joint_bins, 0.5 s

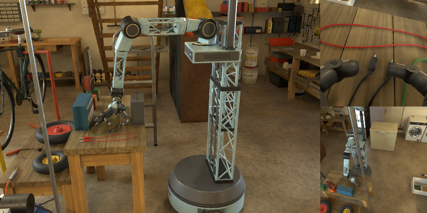R joints -15 82 -14 92 -81 -68 92, 667 263 42, 1 83 -56, 99 8 13, 43, tips 0 -35 158, 30 125 157, 0 32 160, -30 125 157. Torso joints 786. Base. Camera 488 2017 833, -6 -93 -36, -100 7 -2

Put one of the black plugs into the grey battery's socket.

130 130 131 130 137 131 123 68 128 131 128 128 128 128 128 128 128 128 128 128 128 128 128 128
